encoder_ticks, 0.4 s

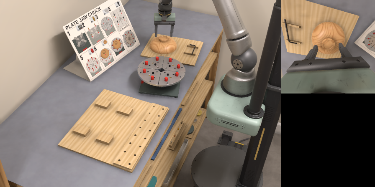R joints 16 27 -8 102 5 51 39, 509 -196 89, 0 0 -100, 91 41 0, 71. Torso joints 479. Base. Camera -141 1509 1205, 32 -69 -65, -91 -42 0
2233,2358,1953,3211,2105,2629,2489,71,479,0,0,2048

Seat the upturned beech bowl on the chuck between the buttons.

2249,2376,1975,3223,2096,2598,2498,71,479,0,0,2048
